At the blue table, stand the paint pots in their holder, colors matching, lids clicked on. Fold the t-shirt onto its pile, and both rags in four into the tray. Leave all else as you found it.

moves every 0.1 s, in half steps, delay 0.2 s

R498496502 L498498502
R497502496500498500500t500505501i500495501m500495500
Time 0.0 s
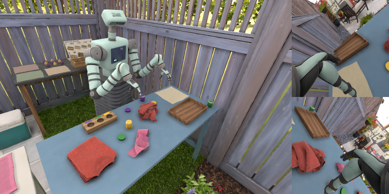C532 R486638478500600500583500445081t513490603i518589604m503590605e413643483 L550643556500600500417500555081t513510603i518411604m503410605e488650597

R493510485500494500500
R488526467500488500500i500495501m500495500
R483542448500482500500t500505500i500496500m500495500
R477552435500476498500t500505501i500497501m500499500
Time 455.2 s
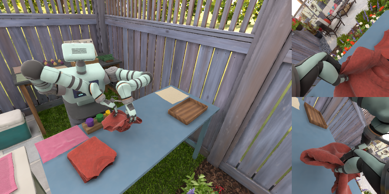C532 R453649431511599497595489471003t513537605i519552605m503553605e371568409 L483647413493599508433489574004t513478604i518462604m503462605e506610493

hold
hold
hold
hold
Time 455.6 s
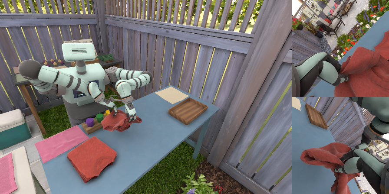C532 R453648430510599497595489472003t513537605i519552605m503553605e370568408 L483645413493599508433489573004t513479604i518462604m503462605e506610492

hold
hold
L498498502500498500500
hold
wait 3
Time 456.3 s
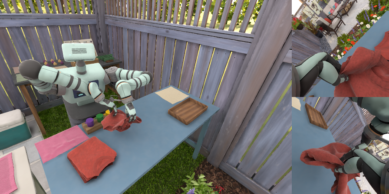C532 R453648430510599497595489471003t513537605i519552605m503553605e370568408 L483646413493599508432489573004t513479604i518462604m503462605e506610492

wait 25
R493496493500496500500 L496496499500498500500
R487496486500490498500 L491496495500494500500
R481496473500484498500 L486496490500488500500
R475496462500478500500 L485496484500484500500
R470496454500474500500 L483496483500482500500
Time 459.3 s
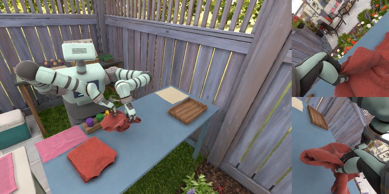C532 R452648428511599497596488476003t514537605i519552605m503553605e368568406 L482646412492599508430489571004t513479604i518462604m503462605e505609491

R470494454500474500500 L481496483500480500500
R472494454500474500500 L479496485500480500500
R474494454500474500500 L481494485500480500500
R474496454500474498500e454540465 L481496485500482500500
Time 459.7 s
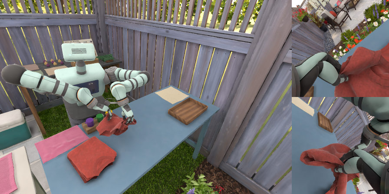C532 R446648418511599500599489495003t514537605i519552605m503553605e357571401 L479646408491599507421489560004t512479604i518462604m503462605e501606486

R476496451498474498500 L479496483500482500500
R474498452498472500500 L477496482498480500500
R474498452500472500500 L477496484500480500500
R476498453500472498500 L477496486500482502500
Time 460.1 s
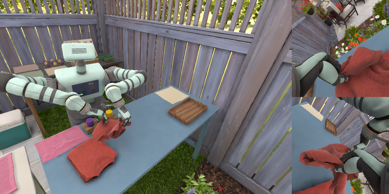C532 R441647407512599502598488514003t514537605i519552605m503553605e346578394 L474645404490599506413488548004t512479604i518462604m503462605e496603479

R478498455500472498500 L477496486500482502500
R478498455500472500500 L478498488500482500500
R480496455500472500500 L475496486498480500500
R482496454500472500500 L473496486498480500500
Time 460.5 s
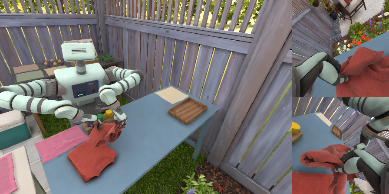C532 R435647396512599505593487534003t515537605i519552605m503552605e337593387 L469645400488599504407487535004t511479604i518462604m503462605e490600473

R482496454500474498500e508540488 L473496486500482500500
R482496456500474498500e514546487 L475496486500482502500
R483496460500476500500e520544488 L477498486500482502500
R489498471500484500500 L482498491500488500500
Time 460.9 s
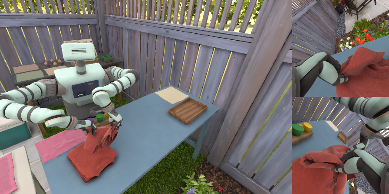C532 R431647385512599508584486552003t515537605i519552605m503552605e337601385 L464645396487599502403487521004t511479604i518462604m503461605e482597468

R495496483500490500500 L489496496500492500500
R497496494498494500500
R498496502 L499496504
hold
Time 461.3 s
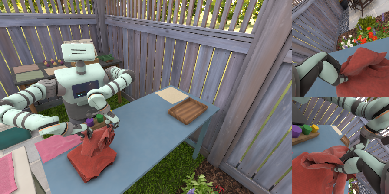C532 R429647379511599509577485562003t515537605i519552605m503552605e339607383 L460646394486599502402486512004t510479604i518462604m503461605e476596464

hold
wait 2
R503496504 L503496506
R503494506
hold
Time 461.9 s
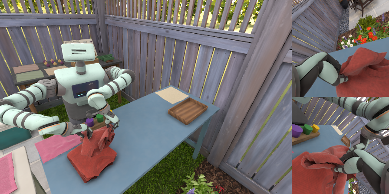C532 R429647379511599509577486562003t515537605i519552605m503552605e339607383 L460646394486599502402486512004t510479604i518462604m503461605e476596464

R501496504 L501496504
hold
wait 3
B498492506
B496478518
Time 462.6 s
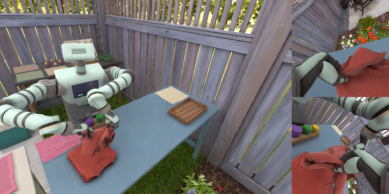C532 R429647379511599509577486562003t515537605i519552605m503552605e339607383 L461645394486599502402486512004t510479604i518462604m503461605e476596464

B494463531
B492453539
B491448542
B492451539
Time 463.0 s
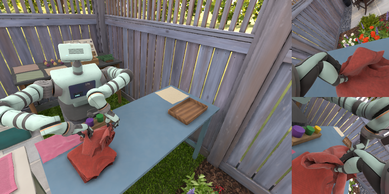C532 R429647379510599509573486567003t515537605i519552605m503552605e338607378 L459646396486599500401486506004t510479604i518463604m503461605e471596466

B493460533
B495474522
hold
B500499501
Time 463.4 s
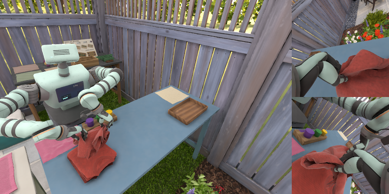C532 R424647375510599511565485575003t515537605i519552605m503552605e336607365 L452645395487599500401487495004t510479604i518463604m503461605e457596468

B500500500
B500498502
B500497502
B499495503
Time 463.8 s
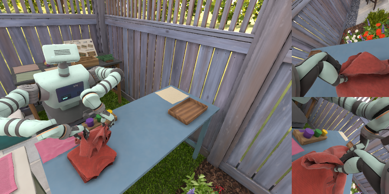C532 R426647376509599510564486575003t515537605i519552605m503552605e336607363 L454646397486599499401486494004t510479604i518463604m503461605e456596468

B499494504
B499494505
B499494505
B498493506
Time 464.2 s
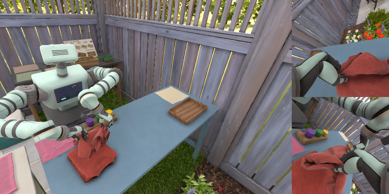C532 R424647375509599511564486576003t515537605i519552605m503552605e335607362 L452645396487599499401486493004t510479604i518463604m503461605e454596468

B498492507
B498492507
B498491507
B498491508
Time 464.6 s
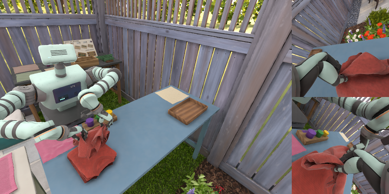C532 R424647375509599511562486577003t515537605i519552605m503552605e335607360 L451645396486599499401486491004t510479604i518463604m503461605e452596468

B498490508
B498490508
B498490508
B498490509
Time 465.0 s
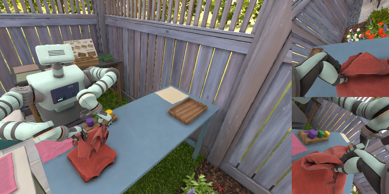C532 R423647374509599511560486579003t515537605i519552605m503552605e335607357 L450646396486599498402486489004t510479604i518463604m503461605e449596468

B498489509
B498489509
B498490508
B498490508
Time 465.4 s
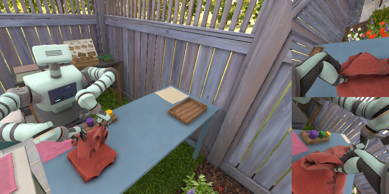C532 R423647374508599511558486580003t515537605i519552605m503552605e335607354 L449645396486599498402486486004t510479604i518463604m503461605e446596468

B498490508
B499490508
B499491508
B498492507
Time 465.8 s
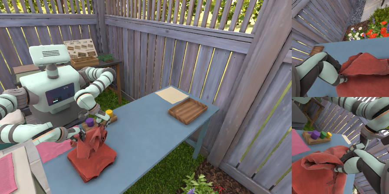C532 R422647373508599512556486582003t516537605i519552605m503552605e335607352 L448645396487599498402486483004t509479604i518463604m503461605e443596468

B498492506
B499492506
B499493506
B498494505
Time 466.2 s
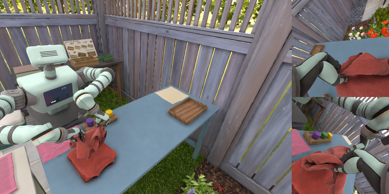C532 R422647373508599512554486583003t516537605i519552605m503552605e335607349 L447645396487599497403486481004t509479604i518463604m503461605e441596468

B499495505
B499495504
B499496503
B499497502
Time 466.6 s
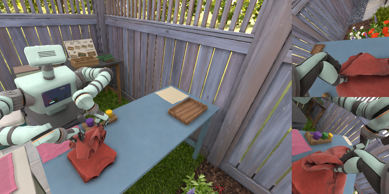C532 R421647372508599512553486584003t516537605i519552605m503552605e335607347 L446645396487599497403486480004t509479604i518463604m503461605e439596468

hold
B500499501
hold
hold
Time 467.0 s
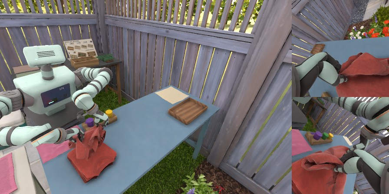C532 R421647372508599512553486584003t516537605i519552605m503552605e335607347 L446645396487599497403486479004t509479604i518463604m503461605e438596468

hold
hold
hold
hold
